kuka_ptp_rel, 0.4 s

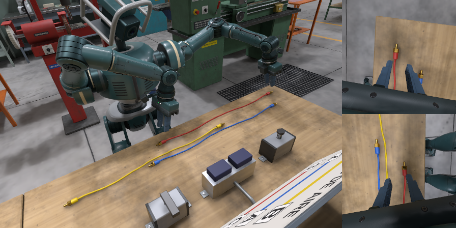R joints 131 -6 -114 102 -54 73 -16, 325 42 104, 7 -22 -97, -96 -27 0, 33. L joints 50 113 -59 97 91 -79 77, 261 658 85, 1 23 -97, 100 -3 0, 30. Torso joints 321. Base. Camera 938 -144 632, -75 28 -59, 41 91 -9

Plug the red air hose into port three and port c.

R: PTP_REL {A1 -1.27, A2 -3.73, A3 -2.96, A4 -0.14, A5 1.43, A6 -2.58, A7 9.42}
R: GRIP(29.6)
L: PTP_REL {A1 -1.16, A2 -0.88, A3 -1.63, A4 -1.45, A5 -1.44, A6 1.13, A7 5.65}
